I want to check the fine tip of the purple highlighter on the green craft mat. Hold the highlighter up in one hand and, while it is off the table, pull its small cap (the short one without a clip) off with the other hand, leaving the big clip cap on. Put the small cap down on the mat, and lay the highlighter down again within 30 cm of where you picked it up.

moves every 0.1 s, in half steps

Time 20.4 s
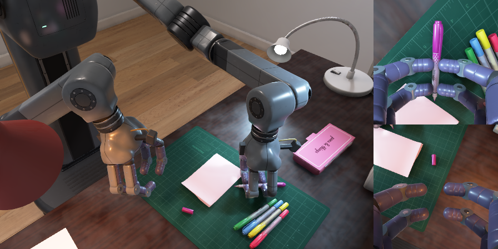C542 R472650365539592489465503406024t522478656i522521656m478521656r478479656e356646395 L539675376500599490503490401006t522513655i522488655m478487655r478512655e498613481

R467476509498500484500
Lt500499500
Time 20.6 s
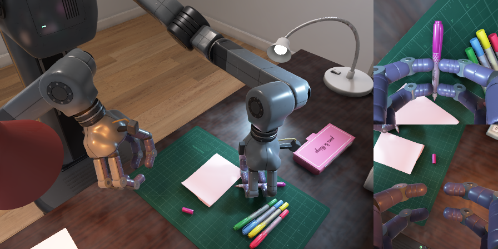C542 R468647367545589487465504406024t522478656i522521656m478521656r478479656e350648397 L539675377500599490503490401006t522513655i522488655m478487655r478512655e498613481

L502502499
hold
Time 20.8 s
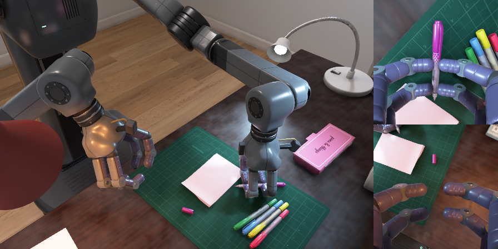C542 R468647366546588488465505406024t522478656i522521656m478521656r478479656e350648397 L539675376500599490503490401006t522513655i522488655m478487655r478512655e498613481

hold
hold
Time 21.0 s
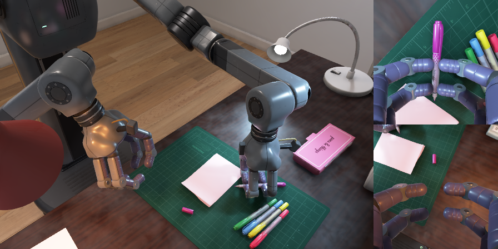C542 R468647367545588488465505406024t522478656i522521656m478521656r478479656e350648397 L539675376500599490503490401006t522513655i522488655m478487655r478512655e498613481

Lt500499500i500501500m500502499r500498499
Lt500500499i500501500m500501500r500499500
Lt500502500i500498500m500498500r500502500
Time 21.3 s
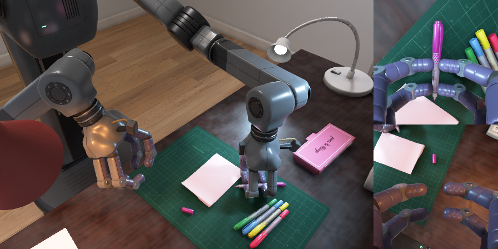C542 R468647367545588488465505406024t522478656i522521656m478521656r478479656e350648397 L539675376500599490503490401006t522513655i522488655m478487655r478512656e498613481

Lt500503500i500497500m500497500r500503500
Lt500504500i500495500m500496500r500504500
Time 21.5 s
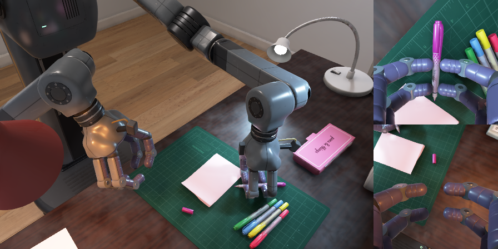C542 R468647366545588488465505406024t522478656i522521656m478521656r478479656e350648397 L539675376500599490503490401010t522515655i522486655m478486655r478514655e498613481

Lt500507500i500493500m500493500r500508500
Li500494501m500493501
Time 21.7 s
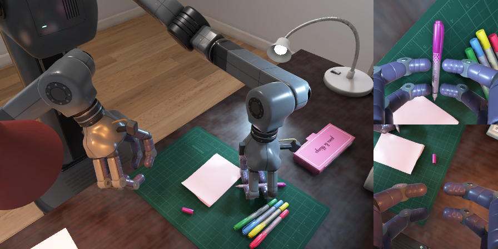C542 R468647366545588488465505406024t522478656i522521656m478521656r478479656e350648397 L539675376500599490503490401015t522518655i522483655m478484655r478516656e498613481

Li500495501m500493501
Lm500494501
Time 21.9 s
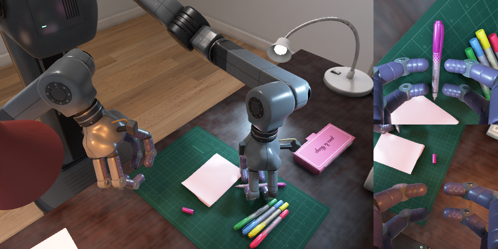C542 R468647366545588488465505406024t522478656i522521656m478521656r478479656e350648397 L539675376500599490503490401022t522521655i522480655m478479655r478521655e498613481

Li500497501
L499488503499498498500m500497501
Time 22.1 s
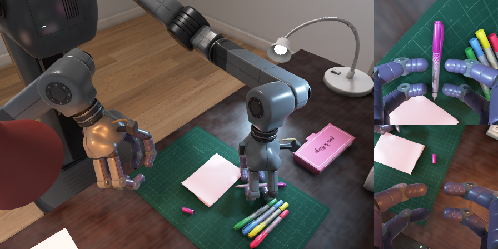C542 R468647366545588488465505406024t522478656i522521656m478521656r478479656e350648397 L539674376500599490504490401024t522522655i522479655m478477655r478521656e498613481

L499466503497500497500i500498501
L496444506489500494500t500500501i500500501m500501501
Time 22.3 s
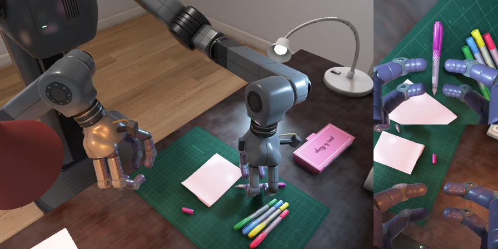C542 R468647366545589488465505406024t522478656i522521656m478521656r478479656e350648397 L539671377501599489504488401025t522522655i522478656m478476656r478521656e499614483

L491436515483500490500i500501500m500502500e529522561
L486438523479500487500e532528578
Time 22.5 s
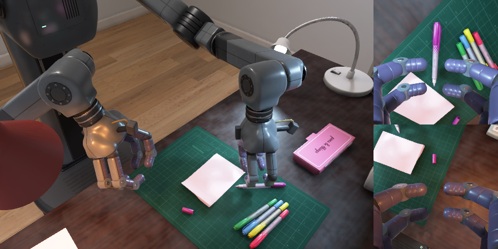C542 R468647366545588488465505406024t522478656i522521656m478521656r478479656e350647397 L538662378507598480503480402025t522522656i522478656m478477656r478521656e502616490

L480438530476500484500m500502500
L474440537474500485500
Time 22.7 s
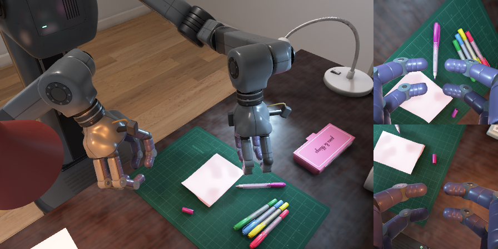C542 R468647366545588488465505406024t522478656i522521656m478521656r478479656e350648397 L536656382514595471501470405024t522522656i522478656m478478656r478521656e505620499

L473442539474500485500m500501500
L478452535479502487500
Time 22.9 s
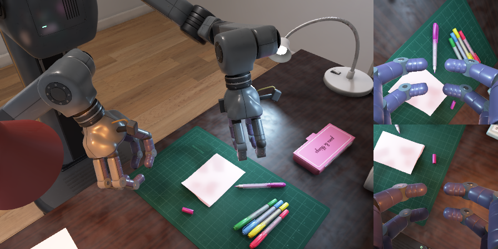C542 R468647367545588488465505406024t522478656i522521656m478521656r478479656e350648397 L533649386520590462499461408024t522522656i522478656m478478656r478521656e507623509

L486474519489502494500
L495494504497500499500
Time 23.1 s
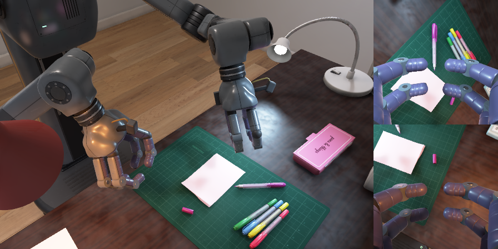C542 R468647367545588488465505406024t522478656i522521656m478521656r478479656e350648397 L532647387521589459498458409024t522522656i522478656m478478656r478521656e508624514

hold
hold
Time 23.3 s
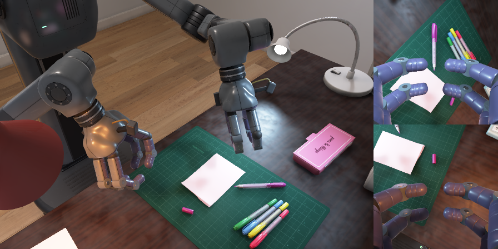C542 R468647366545589488465505406024t522478656i522521656m478521656r478479656e350648397 L532647387521589459498459409024t522522656i522478656m478478656r478521656e508624514

hold
hold
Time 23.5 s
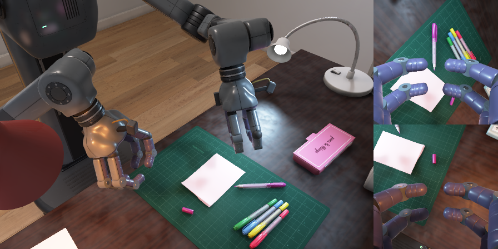C542 R468647367545588488465505406024t522478656i522521656m478521656r478479656e350648397 L532647387521589459498459409024t522522656i522478656m478478656r478521656e508624514

hold
hold
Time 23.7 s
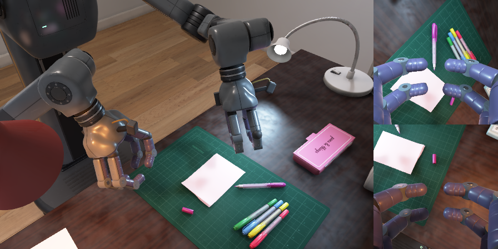C542 R468647367545588488465505406024t522478656i522521656m478521656r478479656e350648397 L532647387521589459498459409024t522522656i522478656m478478656r478521656e508624514

hold
hold
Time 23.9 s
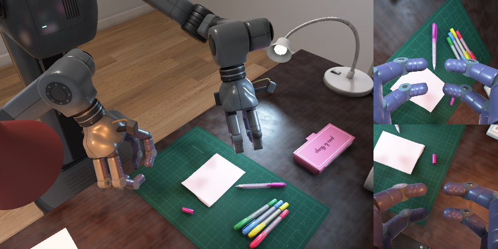C542 R468647367545588488465505406024t522478656i522521656m478521656r478479656e350648397 L532647387521589459498459409024t522522656i522478656m478478656r478521656e508624514

hold
hold
